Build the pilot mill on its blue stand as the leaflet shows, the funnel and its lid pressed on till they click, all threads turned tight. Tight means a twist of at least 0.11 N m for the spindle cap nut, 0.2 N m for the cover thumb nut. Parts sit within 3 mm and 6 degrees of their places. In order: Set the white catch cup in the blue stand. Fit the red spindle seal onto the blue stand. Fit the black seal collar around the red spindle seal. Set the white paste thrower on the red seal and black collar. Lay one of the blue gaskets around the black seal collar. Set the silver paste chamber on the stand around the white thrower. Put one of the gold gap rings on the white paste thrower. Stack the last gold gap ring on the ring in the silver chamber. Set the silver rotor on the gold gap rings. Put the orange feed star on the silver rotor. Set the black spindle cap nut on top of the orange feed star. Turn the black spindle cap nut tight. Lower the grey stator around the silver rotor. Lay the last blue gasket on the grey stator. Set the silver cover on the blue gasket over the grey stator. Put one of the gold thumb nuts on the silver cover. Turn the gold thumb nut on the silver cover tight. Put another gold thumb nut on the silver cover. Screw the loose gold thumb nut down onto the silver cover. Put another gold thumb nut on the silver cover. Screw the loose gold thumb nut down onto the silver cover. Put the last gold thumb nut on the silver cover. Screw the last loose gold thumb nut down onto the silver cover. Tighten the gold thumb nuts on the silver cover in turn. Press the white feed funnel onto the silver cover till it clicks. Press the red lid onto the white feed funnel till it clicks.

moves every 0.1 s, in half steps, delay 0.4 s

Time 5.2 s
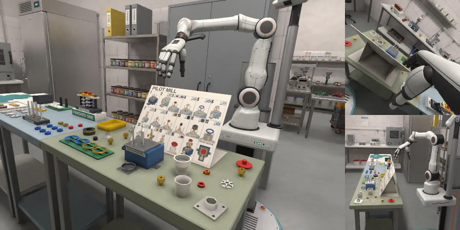C515 R505515519500600500449500414136t521485675i530648677m506649678r482650673l460647646e617451524

hold
B498504500
B494514500
B489527500
B484539500
B480547501
B477553501
B477553501
B478552500
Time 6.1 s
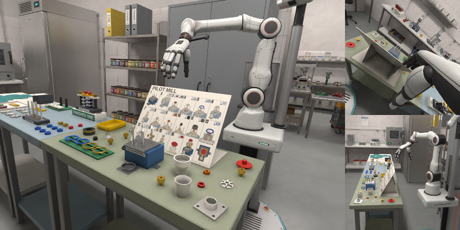C515 R513515518501600500449500414136t521485675i530648677m506649678r482650673l460647646e623451523

R500500500 B481546500
B484537500
B489526500
B494514500
B499505499
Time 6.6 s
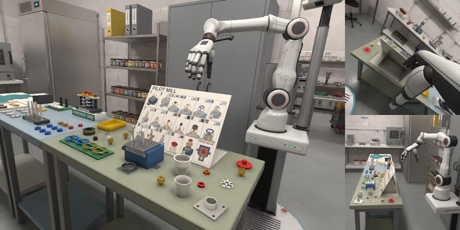C515 R545515513500600500449500414136t521485675i530648677m506649678r482650673l460647646e653451519

B501504494
B501509487
B501516480
B501521473
B502526467
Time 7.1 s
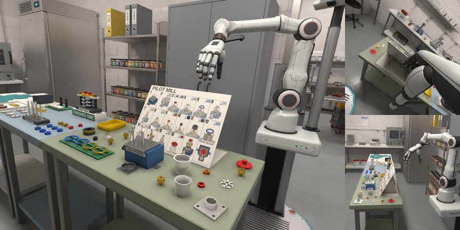C515 R555515512500600500449500414136t521484675i530648677m506649678r482650673l460647646e667451517

B502530461
B503535455
B503538450
B504542445
B505545441
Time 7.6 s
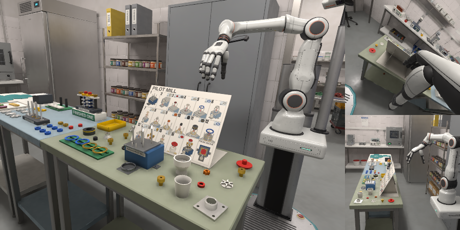C515 R562515517500600500441500419136t521484675i530648677m506649678r482650673l460647646e673451512

B506549435
B506552431
B506555429
B506558424
B507559422
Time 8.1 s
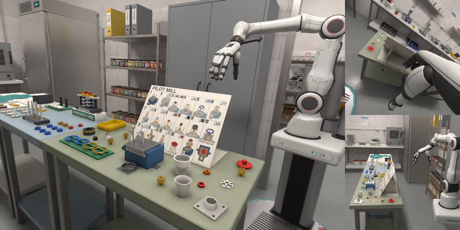C515 R579515524500600499425500434136t521484675i530648677m506649678r482650673l460647646e686451497

B508561420
B508563419
B507563418
B508563416
B508564416
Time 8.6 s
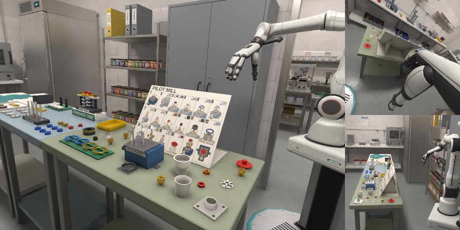C515 R601515528500600500411500455136t521484675i530648677m506649678r482650673l460647646e698451473

B508564416
B508563417
B508561420
B507560421
B506556426
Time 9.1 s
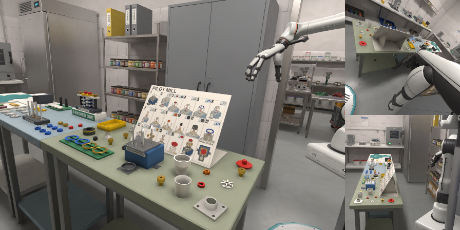C515 R632515524500600499401499488136t521484675i530648677m506649678r482650673l460647646e704451442

B506554429
B506553431
B505549436
B505546439
B504542445
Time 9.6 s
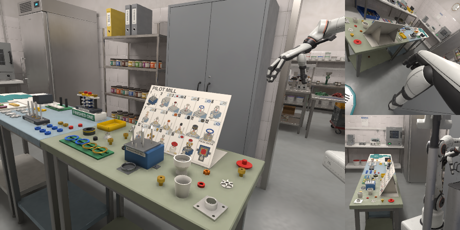C515 R655515513499600500402499518136t521484675i530648677m506649678r482650673l460647646e699451412

B504538451
B503533457
B502528462
B502524468
B502520474
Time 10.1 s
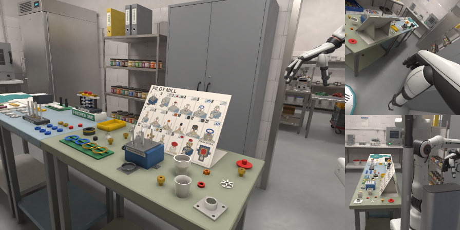C515 R670515499499600500409499541136t521484675i530648677m506649678r482650673l460647646e690451390

B501515481
B500510487
hold
B500504499
B501509500
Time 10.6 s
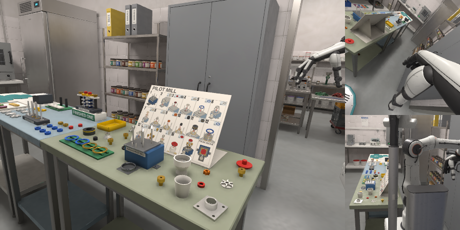C515 R677515490500600500414500552136t521484675i530648677m506649678r482650673l460647646e682451379

B501518500
B501527500
B501536500
B501543501
B501549501
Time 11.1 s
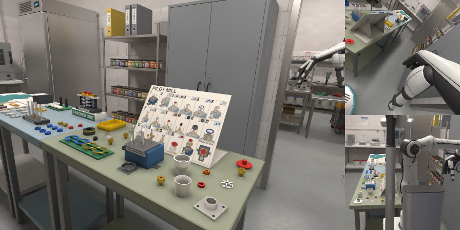C515 R677515488499600500415500553136t521484675i530648677m506649678r482650673l460647646e679451376

B502554500
B502559500
B502564501
B502567501
B503569500
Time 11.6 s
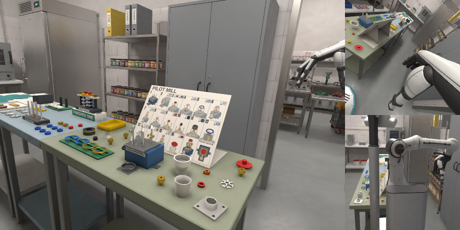C515 R664515468500600500415500553136t521484675i530648677m506649678r482650673l460647646e668451359

B503570500
B502568501
B502568501
B502564500
B502560500
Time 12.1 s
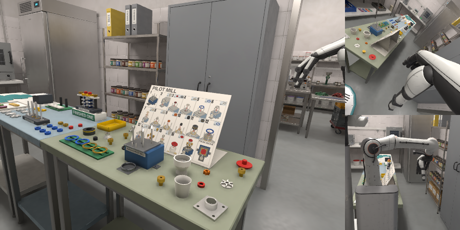C515 R643515438500600500415500553136t521484675i530648677m506649678r482650673l460647646e648451330

B502557500
B502551501
B502543501
B501536500
B501529500
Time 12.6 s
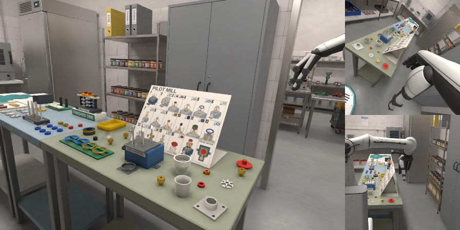C515 R623515409500600500415500553136t521484675i530648677m506649678r482650673l460647646e627451300

B501521500
B501512500
hold
B500503496
B500507489
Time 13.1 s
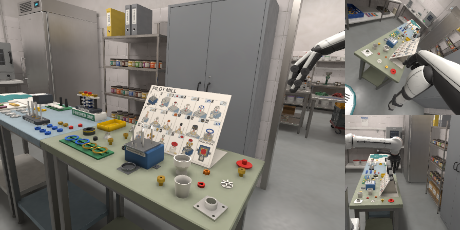C515 R611515391500600500415500553136t521484675i530648677m506649678r482650673l460647646e614451281

B500513482
B500518477
B501523471
B502527464
B502532458
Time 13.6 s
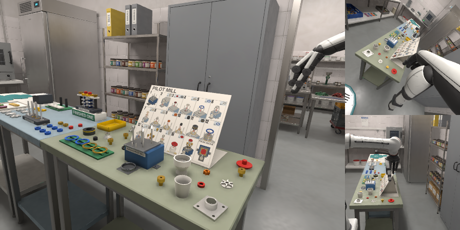C515 R611515389500600500416500555136t521484675i530648677m506649678r482650673l460647646e612451277

B502536453
B502540447
B503543441
B503547437
B504549435
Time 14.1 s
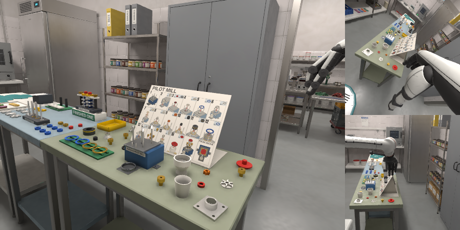C515 R617515378500600500424500565136t521484675i530648677m506649678r482650673l460647646e604451269

B505553429
B505555426
B505558423
B505559422
B505561418
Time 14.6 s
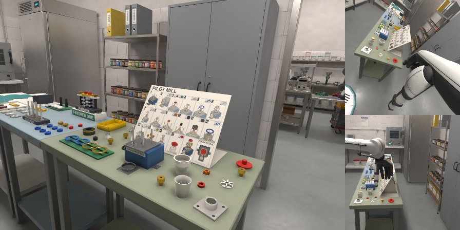C515 R625515358499600500442500581136t521484675i530648677m506649678r482650673l460647646e587451255

B506562417
B506562416
B506562417
B505562418
B506563416
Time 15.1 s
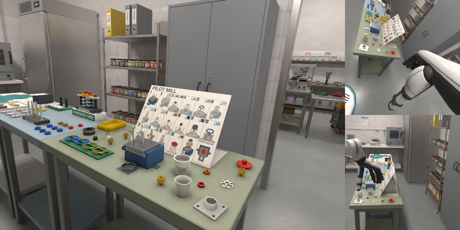C515 R627515331499600500469500595136t521484675i530648677m506649678r482650673l460647646e561451244

B506561417
B505559420
B505558422
B505557425
B505554428
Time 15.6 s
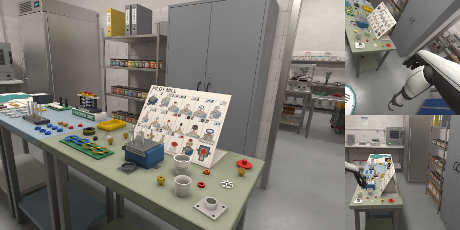C515 R621515303500600501500499600136t521484675i530648677m506649678r482650673l460647646e530451242

B504550432
B503547436
B503544442
B503541446
B502537450
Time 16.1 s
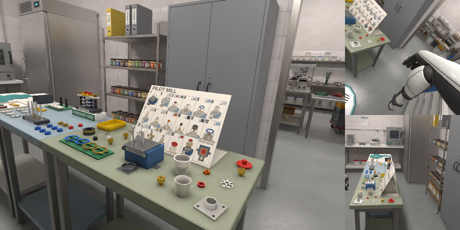C515 R607515281500600501529499596136t521484675i530648677m506649678r482650673l460647646e503451248

B502532457
B502528462
B501525467
B500519475
B500514481
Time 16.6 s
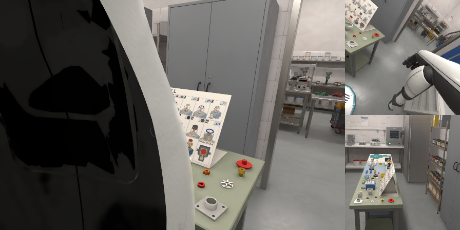C515 R594515268500600500548499588136t521484675i530648677m506649678r482650673l460647646e484451258

B500510487
B500505493
B501503498
B501507500
B501515501
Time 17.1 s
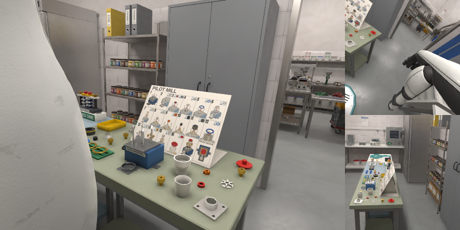C515 R587515262500600500557500582136t521484675i530648677m506649678r482650673l460647646e475451265

B502524501
B503532500
B504538500
B504544500
B505551500
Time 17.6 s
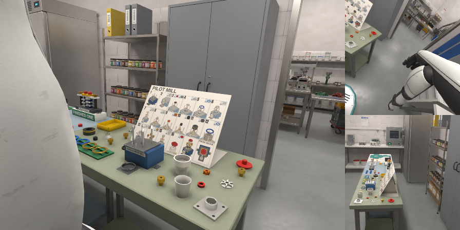C515 R583515264500600501558500582136t521484675i530648677m506649678r482650673l460647646e472451267

B505556500
B505560501
B506563501
B506566501
B506568500
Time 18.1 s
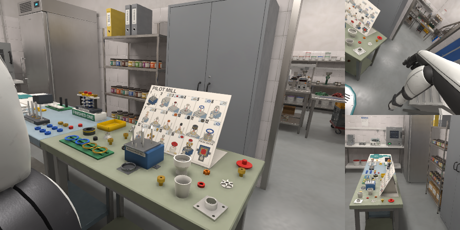C515 R567515278500600500558500582136t521484675i530648677m506649678r482650673l460647646e455451282

B506569500
B507570500
B507569501
B506567501
B506566500
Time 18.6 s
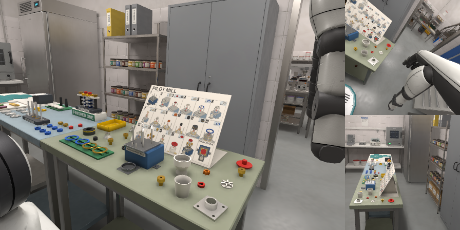C515 R537515304500600500557500582136t521484675i530648677m506649678r482650673l460647646e428451305

B506563500
B505558500
B505554501
B505548501
B504542500
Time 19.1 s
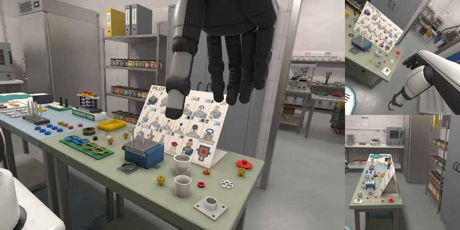C515 R509515329500600500557500582136t521484675i530648677m506649678r482650673l460647646e400451330

B503536500
B502528500
B502521500
B501513500
B501506500
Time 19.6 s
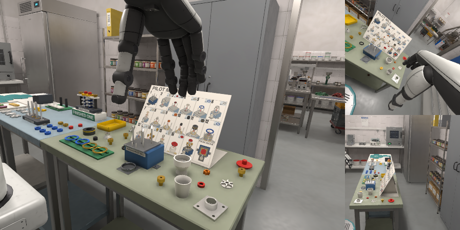C515 R488515347500600500557500582136t521484675i530648677m506649678r482650673l460647646e378451349

hold
hold
hold
hold
hold
